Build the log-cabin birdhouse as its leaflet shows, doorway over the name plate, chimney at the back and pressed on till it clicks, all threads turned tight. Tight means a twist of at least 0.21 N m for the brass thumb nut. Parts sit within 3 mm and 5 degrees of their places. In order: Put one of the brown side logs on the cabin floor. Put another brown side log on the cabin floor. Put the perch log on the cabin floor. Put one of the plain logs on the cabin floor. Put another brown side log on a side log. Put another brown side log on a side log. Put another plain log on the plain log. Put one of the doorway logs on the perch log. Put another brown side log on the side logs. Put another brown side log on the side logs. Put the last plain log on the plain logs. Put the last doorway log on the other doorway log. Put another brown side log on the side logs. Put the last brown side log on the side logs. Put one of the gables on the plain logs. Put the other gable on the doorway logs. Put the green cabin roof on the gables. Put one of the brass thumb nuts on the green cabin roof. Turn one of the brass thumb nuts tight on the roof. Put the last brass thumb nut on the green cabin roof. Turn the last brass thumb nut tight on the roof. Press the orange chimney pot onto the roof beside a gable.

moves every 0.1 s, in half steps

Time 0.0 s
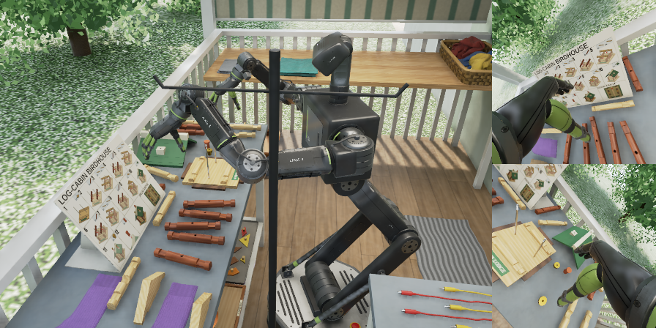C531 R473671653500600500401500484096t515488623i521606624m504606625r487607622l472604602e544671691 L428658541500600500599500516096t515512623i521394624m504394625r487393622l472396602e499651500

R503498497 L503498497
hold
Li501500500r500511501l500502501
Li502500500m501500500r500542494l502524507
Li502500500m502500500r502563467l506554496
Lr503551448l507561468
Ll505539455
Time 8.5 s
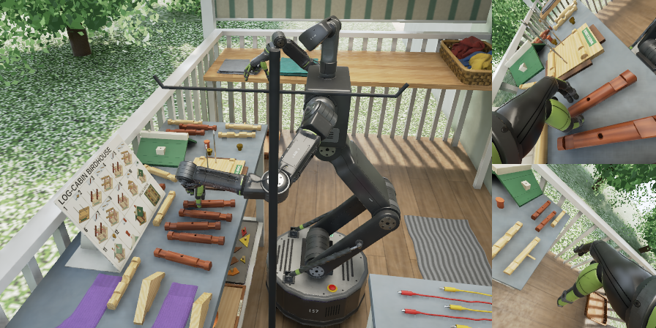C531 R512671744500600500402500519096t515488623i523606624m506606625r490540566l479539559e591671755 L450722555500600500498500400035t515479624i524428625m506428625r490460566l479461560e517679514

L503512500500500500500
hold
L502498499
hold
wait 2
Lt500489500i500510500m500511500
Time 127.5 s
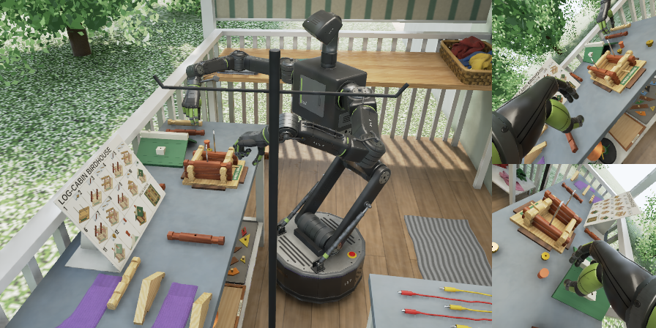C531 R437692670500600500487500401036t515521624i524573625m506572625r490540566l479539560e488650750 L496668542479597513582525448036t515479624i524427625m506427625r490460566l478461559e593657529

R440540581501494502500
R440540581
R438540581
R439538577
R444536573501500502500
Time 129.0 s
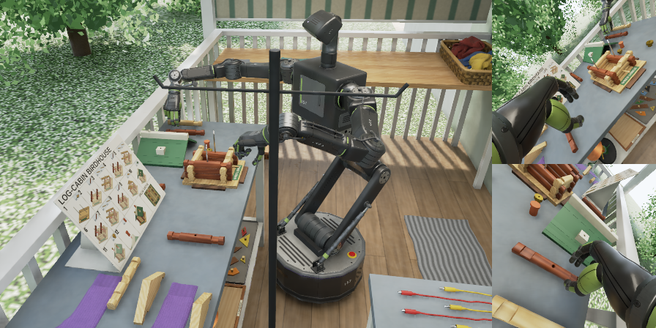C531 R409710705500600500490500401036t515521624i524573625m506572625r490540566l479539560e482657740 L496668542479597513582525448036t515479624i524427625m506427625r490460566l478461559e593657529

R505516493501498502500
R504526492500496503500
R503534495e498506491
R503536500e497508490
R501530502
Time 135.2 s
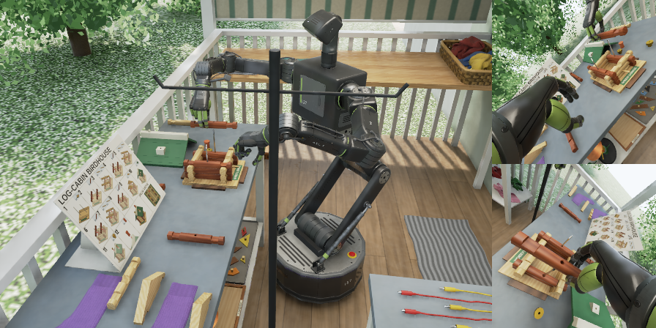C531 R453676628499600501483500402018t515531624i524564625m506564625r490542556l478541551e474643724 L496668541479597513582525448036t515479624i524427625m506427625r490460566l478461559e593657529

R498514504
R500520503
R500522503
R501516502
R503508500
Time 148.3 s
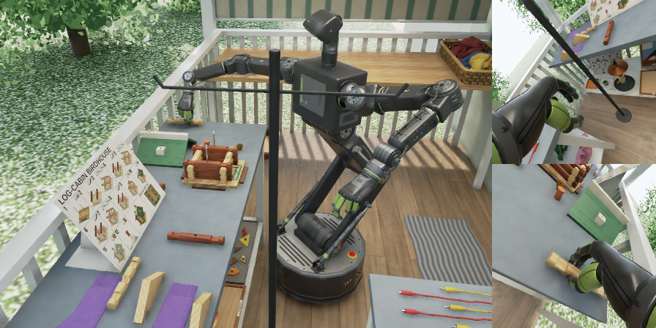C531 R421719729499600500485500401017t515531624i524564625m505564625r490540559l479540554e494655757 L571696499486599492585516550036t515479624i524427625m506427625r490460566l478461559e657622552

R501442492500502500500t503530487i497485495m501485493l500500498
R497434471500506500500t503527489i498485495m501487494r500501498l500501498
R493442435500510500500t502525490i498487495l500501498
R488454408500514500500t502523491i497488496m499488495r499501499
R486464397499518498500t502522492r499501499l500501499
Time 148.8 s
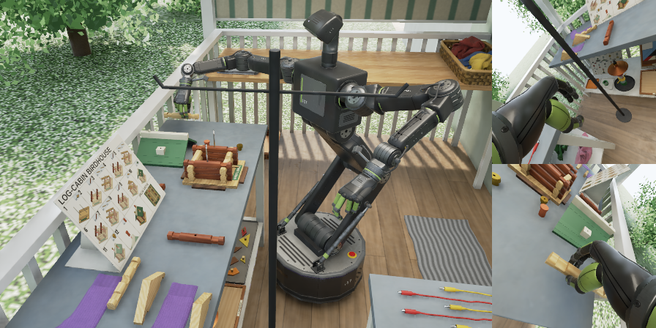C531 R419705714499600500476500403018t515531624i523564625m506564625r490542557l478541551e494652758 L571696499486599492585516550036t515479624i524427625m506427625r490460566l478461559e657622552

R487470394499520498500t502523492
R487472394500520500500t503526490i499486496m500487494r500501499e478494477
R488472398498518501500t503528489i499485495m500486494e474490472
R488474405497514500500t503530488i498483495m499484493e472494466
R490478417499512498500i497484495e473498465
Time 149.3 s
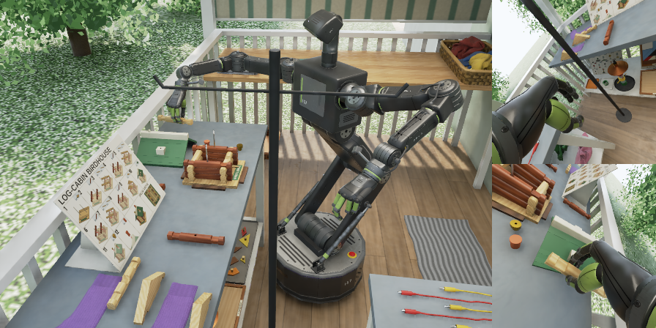C531 R416698686500600500460500408018t515531624i524564625m506564625r490542556l478542551e488651750 L571696499486599492585516550036t515479624i524427625m506427625r490460566l478461559e657622552

R493484438500508500500m499485494r500501500e480494473
R495488460t503528489i498485495m500486494e486494480 L501498502
R499492483t503527490i499486495m500487494
Rt502526490
R503498503t502525491i498487496m500487495
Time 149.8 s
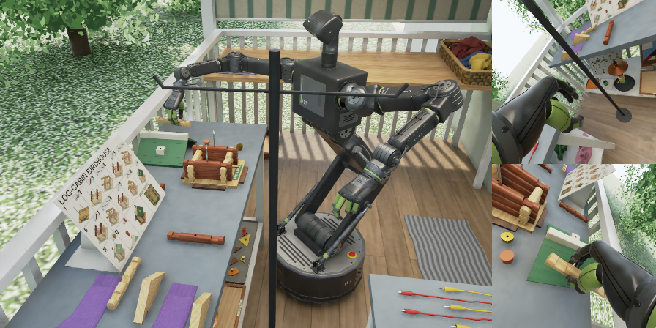C531 R415696679500600500458500409018t515530624i524563625m506564625r490543556l478542551e484650745 L571696499486599492585516550036t515479624i524427625m506427625r490460566l478461559e657622552

Rt502524491i498488496m500488495
Rt502524492 B500501499
Rt502523492 B501506496
B501513491
Rt502523492i498489496m499489495 B502520485
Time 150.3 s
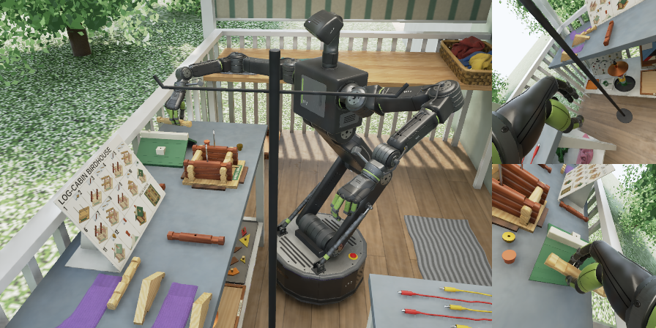C531 R416697680500600500456500410018t515530624i524563625m507564625r490543556l478542551e487650744 L569695497486599492586516548036t515479624i524427625m506427625r490460566l478461559e657622548

B503527479
B504534475
Rt503525491i498488496m499488495 B504540470
B505545466
B506550463
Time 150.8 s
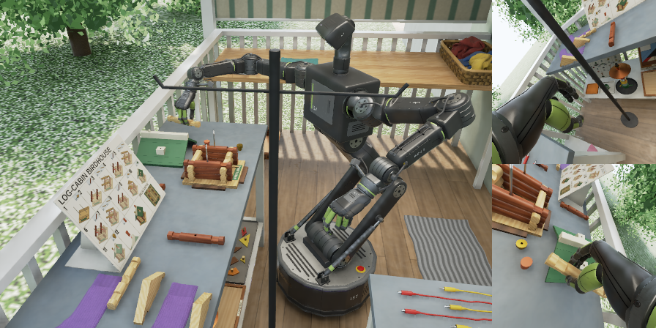C531 R428697678500600500447500415018t515530624i524563625m506564625r490543556l478542551e504650736 L560695479485599494591516538036t515479624i524427625m506427625r490460566l478461559e652622524

B507555460
B507558456
B508561453
B508563453
B508566452
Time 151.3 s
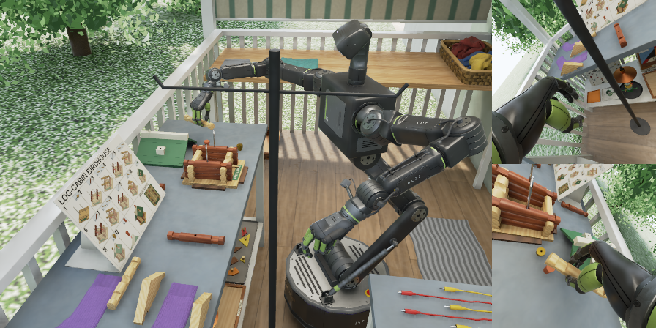C531 R446697674500600500433500426018t515530624i524563625m506564625r490543556l478542551e529650718 L541696455484599496596516522036t515479624i524427625m506427625r490460566l478461559e640622484

B508565451
B509565451
B509565452
B508563453
B507559455
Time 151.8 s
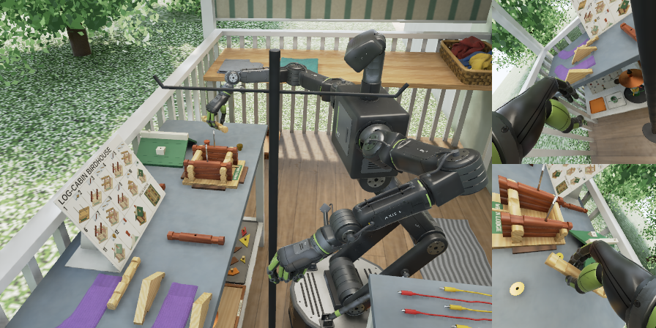C531 R464696666500600500420500440018t515530624i524563625m506564625r490543556l478542551e554650694 L517696433484599500599516504036t515479624i524427625m506427625r490460566l478461559e619622443

B507557457
B507553460
Rt503526491m499487494 B506549463
B505543468
B504537472
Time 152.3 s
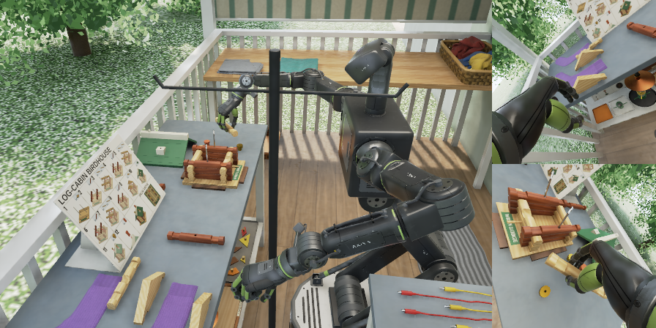C531 R476696658500600500413500452018t515530624i524563625m506563625r490543556l478542551e570650672 L495696420484599502598516490036t515479624i524427625m506427625r490460566l478461559e598622414

B503531477
B502525482
B502518487
Rt503525491m500488495 B501511492
hold
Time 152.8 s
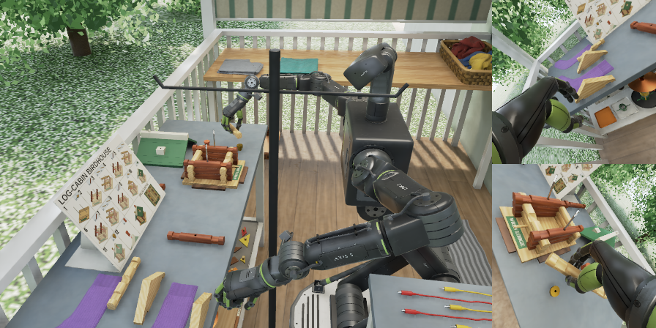C531 R480696654500600500410500456018t515530624i524563625m506563625r490543556l478542551e576650662 L487696416484599503597516485036t515479624i524427625m506427625r490460566l478461559e587621403

hold
R500498503 B500500500
R487494497500502500500
R472490492500504500500
R450486490500508500500
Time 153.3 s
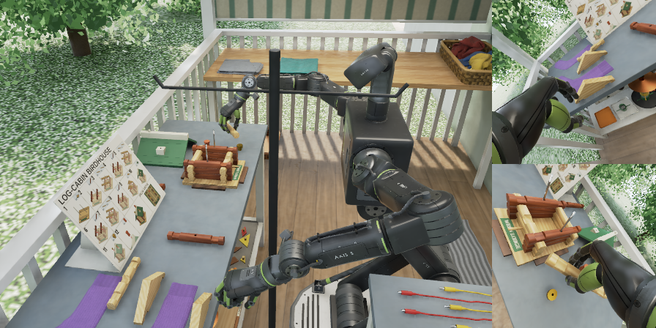C531 R476696654500600500409500458018t515530624i524563625m506563625r490543556l478542551e573650661 L487696416484599503597516485036t515479624i524427625m506427625r490460566l478461559e587622402

R430482488501514502500
R413478484501520502500
R402474480500526500500
R402474465500530500500
R409476448503532500500e420472439
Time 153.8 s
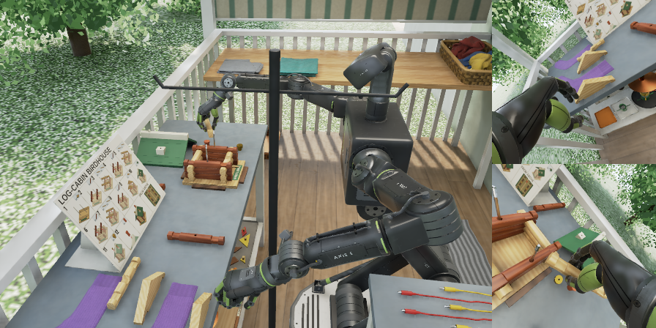C531 R451690646501600499402501480018t515530624i524563625m506563625r490543556l478542551e551648649 L487696416484599503598516485036t515479624i524427625m506427625r490460566l478461559e587622402

R427480428501532502500t502524492
R447482412501532502500
R469490398501530502500
R487500394501528502500
R496512399500524500500
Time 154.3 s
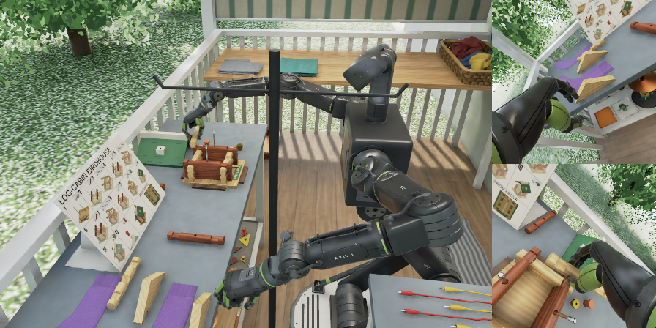C531 R440688620500600500400500508018t515530624i524563625m506563625r490543556l478542551e540642638 L487696416484599503597516485036t515479624i524427625m506427625r490460566l478461559e587622403

R499520412500520500500
R500528438500512500500t503523492i498489497m500489495e481496477
R503534466499506498500
R503522487
hold
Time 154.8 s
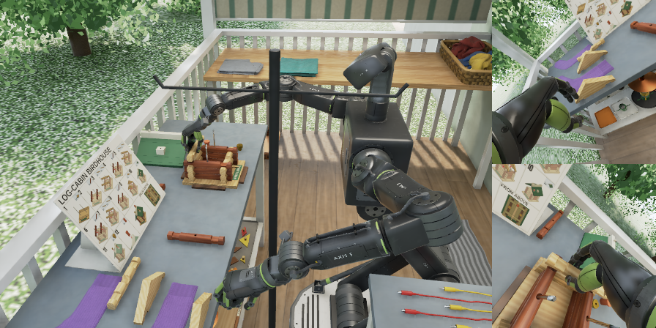C531 R440695608501600500401500517018t515530624i523563625m507563625r490543556l478542551e536642633 L487696416484599503597516485036t515479624i524427625m506427625r490460566l478461559e587621402

Rt502522492
hold
Rt502521493i499490497
Rt502522493
R503498503i499489496
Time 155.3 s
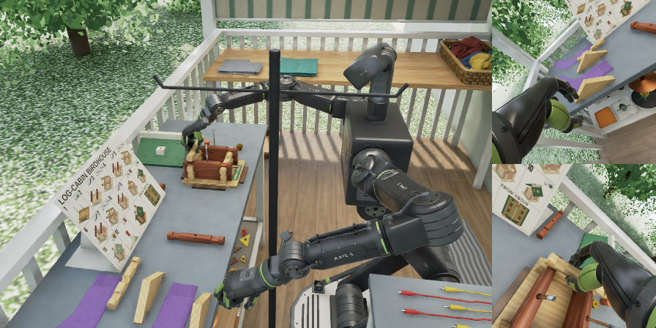C531 R440695608500600500401500516018t515530624i524563625m507563625r490543556l478542551e536642633 L487696416484599503597516485036t515479624i524427625m506427625r490460566l478461559e587622402

R502500506
hold
R503498503
hold
Rt502523492i498490497
R502498499498502501500
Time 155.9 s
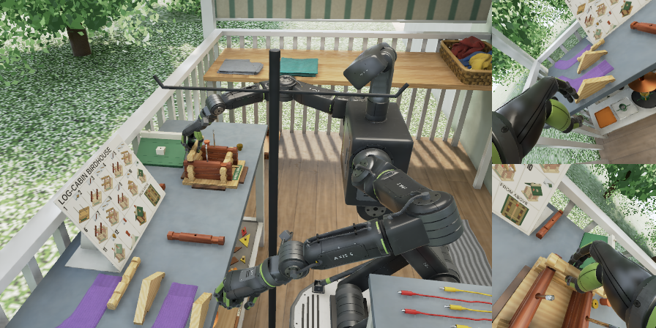C531 R440695608500600500401500517018t515530624i524563625m507563625r490543556l478542551e536642633 L487696416484599503597516485036t515479624i524427625m506427625r490460566l478461559e587622402

R499500496497504503500
R498502494
R499500496498502501500
R501502502
R503510503
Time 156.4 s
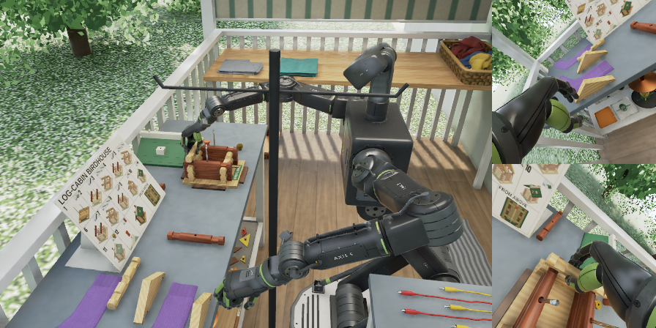C531 R439696607499600498402499519018t515530624i524563625m507563625r490543556l478542551e536643633 L487696416484599503597516485036t515479624i524427625m506427625r490460566l478461559e587622402

R503516503
R501516502
R503512500502500499500
R503510500507500499500
R502508499510500499500
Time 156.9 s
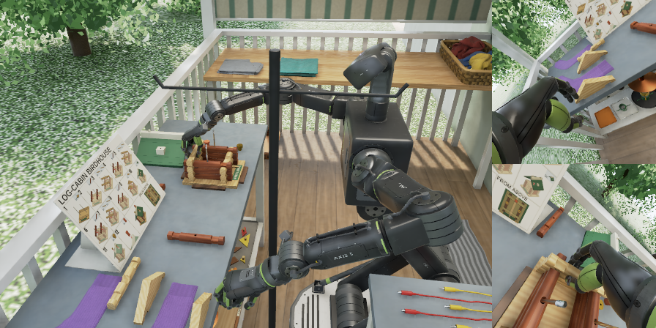C531 R439700607500600502402499519018t515530624i524563625m507563625r490543556l478542551e535645632 L487696416484599503597516485036t515479624i524427625m506427625r490460566l478461559e587622402

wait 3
Rt501513496i499494498m499494497
Rt500501500i500499500m500499500
Rt500498500i500502500m500502500
Rt500496500i500504500m500504500
Rt500492500i500508500m500508500r500499502l500499501
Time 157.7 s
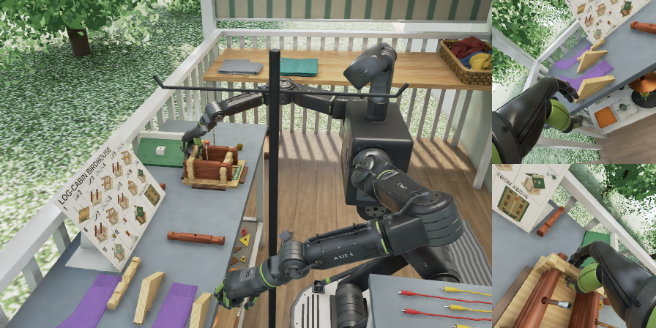C531 R439701607500600503402499519025t515526625i524566625m507567625r490543556l478542551e534645631 L487696416484599503597516485036t515479624i524427625m506427625r490460566l478461559e587622402

Ri500508500m500508500r500498503l501498503
Rt500496500i500505500m500504500r500497505l501498505
Ri500501500r500499506l500500504
R503492503r500500504l500500503 L501488502
R503484503r500501503 L501472502
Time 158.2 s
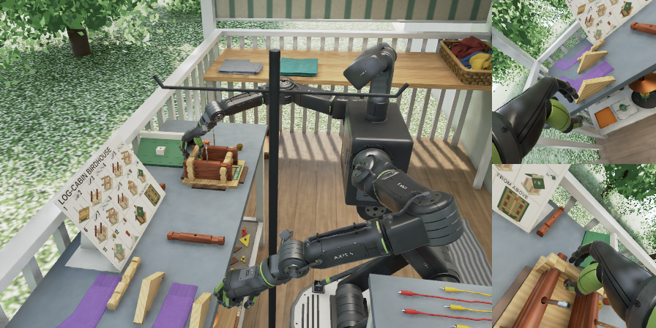C531 R439700607500600503402499519036t515521625i524572625m507572625r490541563l478540557e534645632 L487694416484599503597516485036t515479624i524427625m506427625r490460566l478461559e587621402

R501468502r500500502l500500502 L500450500
R503452500r500500502 L501428502
R503434500 L501414507499502498500
R501420502r500499501l501500501 L497410518499506498500
R500410503e498454488 L488422539499514498500
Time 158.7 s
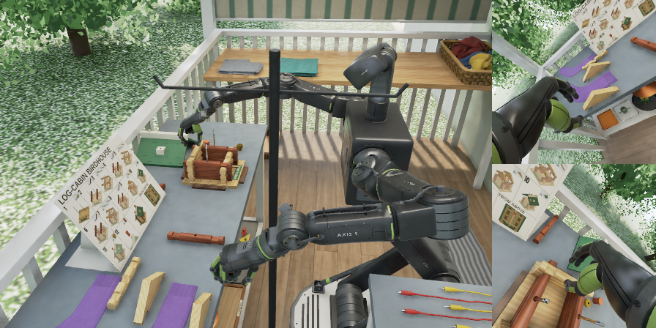C531 R439684607500600503402499519036t515521625i524572625m507572625r490540566l478540559e535639632 L486674418485599502597516481036t515479624i524427625m506427625r490460566l478461559e591619404

R500406500 L479454565496526495500
R500406500l500499501 L476476583495534497500
R500416503 L478484589496536498500e443536488
R501428502 L484484589494538500500e441542489
R503444503 L490482584496536501500
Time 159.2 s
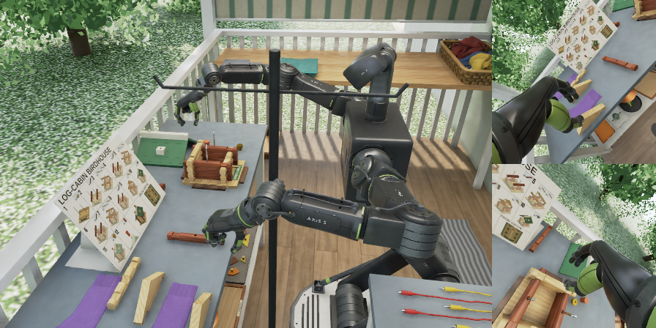C531 R439660607500600503402500519036t515521625i524572625m507572625r490540566l478539560e535627627 L480668443488599502584511448036t515479624i524427625m506427625r490460566l478461559e575631400

R503460503 L496478574500534503500
L505478559501530504500e461550497
L511480538502524506500e482524500
R504498502 L515482521505520506500
L521486506506516508500
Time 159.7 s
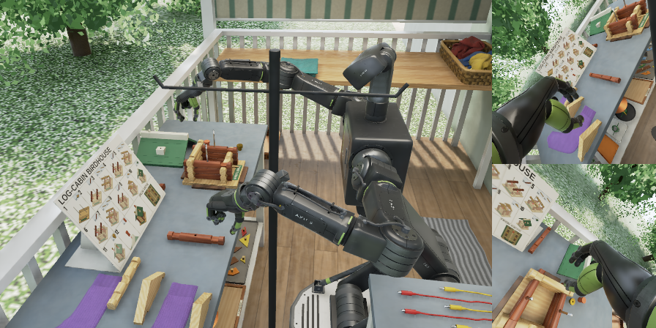C531 R439658607500600503402500519036t515521625i524572625m507572625r490540566l478539560e535626626 L481663452484599507571516431036t515479624i524427625m506427625r490460566l478461559e570638399

L525494489508510506500
L529502473509504505500
L533510459510498502500
L535516455510496499500
L530518461509494498500
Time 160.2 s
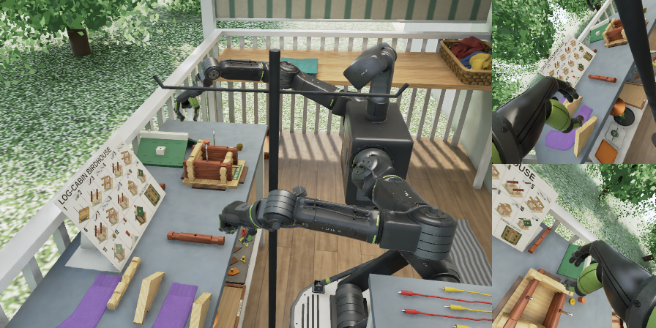C531 R439658607500600503402500519036t515521625i524572625m507572625r490540566l478539560e535626626 L489666443482597516570524433036t515479624i524427625m506427625r490460566l478461559e585629400

L521516472506496498500
L511506488502498499500
hold
hold
L504498502
L504498502
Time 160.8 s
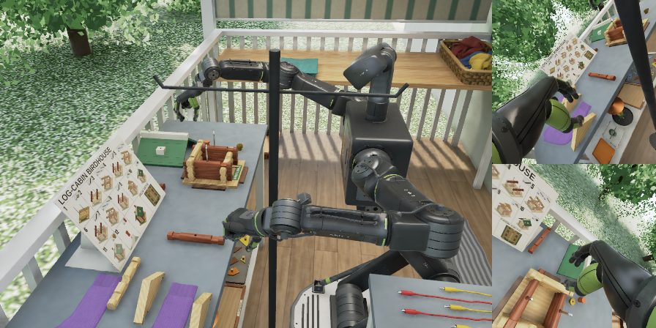C531 R439658607500600503402500519036t515521625i524572625m507572625r490540566l478539560e534626626 L491668440482597517571525434036t515479624i524427625m506427625r490460566l478461559e589628401

hold
hold
L504496505
hold
hold
hold
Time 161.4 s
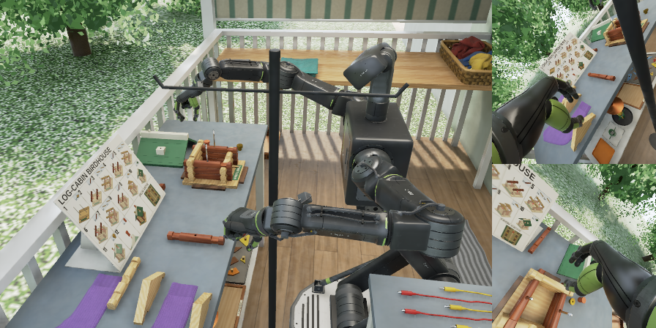C531 R439658607500600503402500519036t515521625i524572625m507572625r490540566l478539560e534626626 L491667441482597517571525434036t515479624i524427625m506427625r490460566l478461559e589628401

B500500502
B501498508
B503495517
B504493526
B505491535
